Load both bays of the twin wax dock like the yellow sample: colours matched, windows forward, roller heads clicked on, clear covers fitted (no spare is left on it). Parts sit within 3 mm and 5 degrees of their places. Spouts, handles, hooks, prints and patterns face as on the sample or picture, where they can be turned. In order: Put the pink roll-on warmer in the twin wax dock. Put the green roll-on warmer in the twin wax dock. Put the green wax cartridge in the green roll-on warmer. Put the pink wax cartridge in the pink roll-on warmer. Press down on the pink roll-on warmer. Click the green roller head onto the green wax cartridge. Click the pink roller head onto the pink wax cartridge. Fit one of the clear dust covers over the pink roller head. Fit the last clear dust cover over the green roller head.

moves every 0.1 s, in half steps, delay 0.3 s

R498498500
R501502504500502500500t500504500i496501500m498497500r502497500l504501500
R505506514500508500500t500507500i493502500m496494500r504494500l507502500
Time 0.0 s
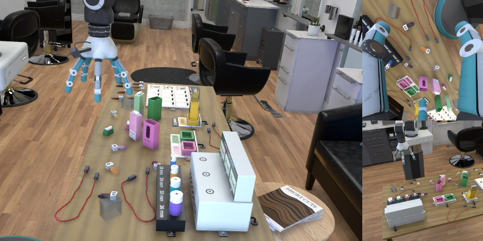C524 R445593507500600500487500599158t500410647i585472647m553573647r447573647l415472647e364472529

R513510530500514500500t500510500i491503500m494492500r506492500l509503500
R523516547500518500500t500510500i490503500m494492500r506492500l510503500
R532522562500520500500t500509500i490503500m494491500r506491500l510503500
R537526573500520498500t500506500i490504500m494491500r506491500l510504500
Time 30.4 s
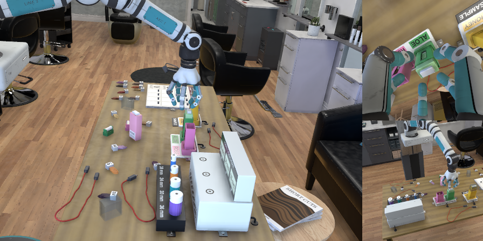C524 R507634592498600501598501518059t500462646i542487647m522530647r478530646l458486647e421525561

R401506494500472500500i497501500l503501500
R403510494500472500500i497501500l503501500
R404512495500472500500i497501500l503501500
R415516495500470500500
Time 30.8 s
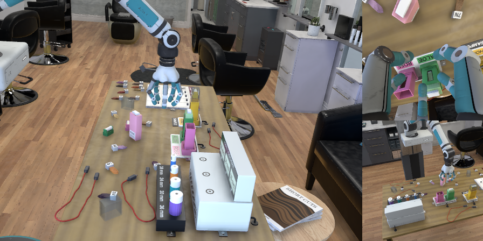C524 R486635591499600500592500539060t500462647i539488647m522530647r478530646l461487647e412508561

R431518495500470500500
R451518496500476500500
R472516497500482500500
R486512497500488502500
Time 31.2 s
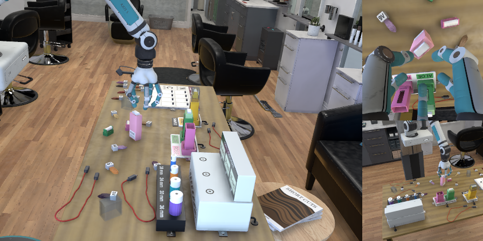C524 R468638591500600500581500559060t500462647i536489647m522531647r478530646l464488647e405500562

hold
hold
R499498498
R499506498500504498500
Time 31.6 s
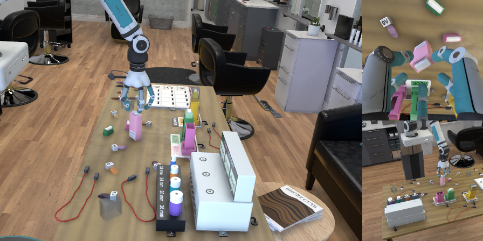C524 R464641590500600500575500566060t500462647i536489647m522531647r478530646l464488646e404500563

R498518500
R498528500500502500500
R499532498
R499528498
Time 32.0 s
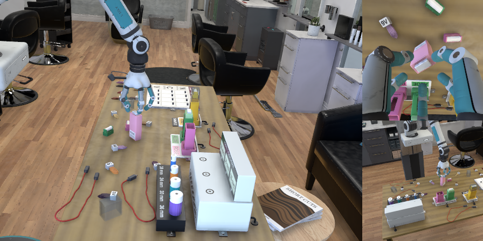C524 R464643591500600500576500565060t500462647i536489647m522531647r478530646l464488646e405501563

R499518498
R499508498
hold
R499498498
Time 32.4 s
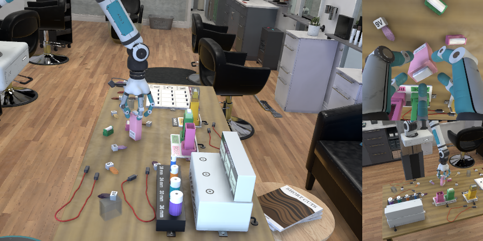C524 R464650591500600500576500564060t500462647i536489647m522531647r478530646l464488646e408505564

Rt500502500i498500500m499498500r500499501l501501500
Rt500505500i495501500m497495500r502497501l504502500
hold
Rt500505500i495502500m497495500r503496500l505501500
Rt500505500i495502500m497495500r504495500l505501500
Rt500505500i495502500m497496500r504495500l505501500
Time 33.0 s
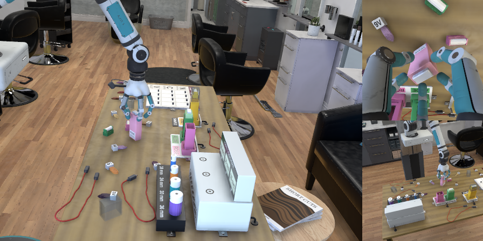C524 R464650591500600500576500564053t500466647i533489647m520527647r479529647l466489647e408506564

Rt500505500i500500499m496496500r504495500l500499500
Rt500505500i500499499m496496499r504495499l500500499
Rt500505500m496495499r504495499
Rt500505500m497495500r503495500
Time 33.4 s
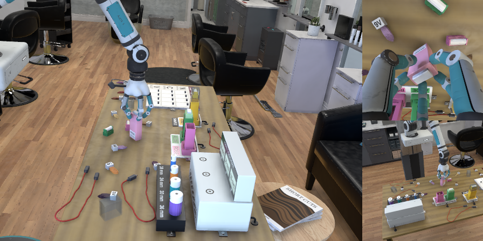C524 R464650591500600500576500564041t500472647i531491647m517523647r483523647l469490647e408506564

Rt500505500i500501500m497496500r503496500
Rt500503500m501500500r500499500
Rt500504498i494502498m497495497r503495497l506502498
Rt500507496i489503496m493490494r507490494l512504496
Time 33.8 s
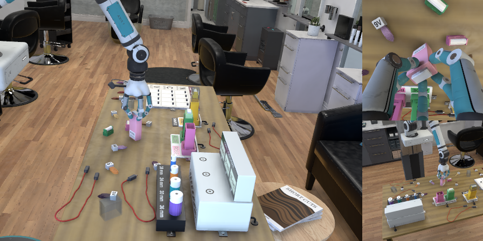C524 R464650591500600500576500564031t500477647i532489646m513519647r486519647l468490646e408506564

R499496498t500510494i485505494m490486491r509487491l515505494
R499486498500502500500m492487492r508488492
R499470498500504500500m494489493r506489493
R505450495500510500500t500510495m495489494r505489494
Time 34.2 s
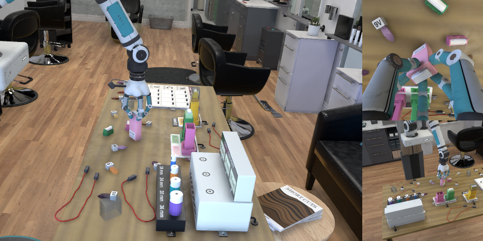C524 R464650591500600500576500564027t500478646i530490646m511518646r488518646l470490646e408506564

R515434491500516500500r504489495
R533422484500520500500
R551420476500522500500
R565428471500522500500
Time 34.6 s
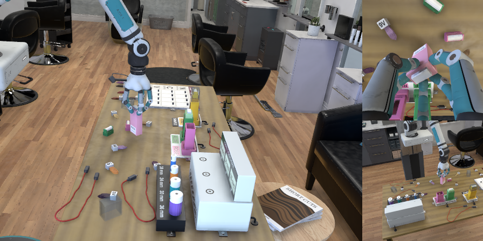C524 R466640590500600500581500559026t500478646i530490646m511517645r489517645l470490646e405500562

R576438468500522502500m496489495l514504495
R581446465500522502500
R586454462500522500500r503488495
R588460460500522500500i486504494m497488494l514504494
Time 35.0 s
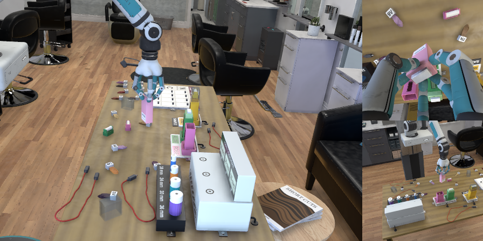C524 R480625584499600500590501544026t500478646i530491646m511517645r489517645l470490646e405498557

R588464460500524500500
R590472461500522498500
R588480462500522498500
R575496465500522500500
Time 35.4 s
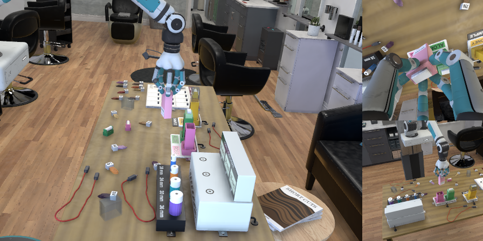C524 R500616576498600500596502528026t500477646i530490646m511517645r489517646l470490646e413506553

R559512471500522500500
R535520482500518498500
R514520493500512498500m498488494r502488494
R500510498
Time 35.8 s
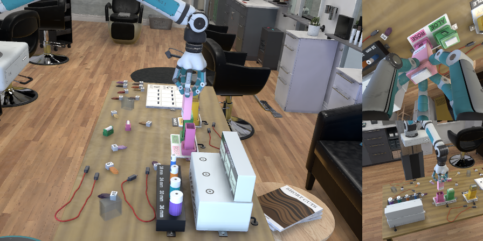C524 R517615569498600500599502511026t500477646i530490646m511517645r489517646l470490646e422521550

hold
hold
hold
R499506498500500502500t500511494m499488495r501488495
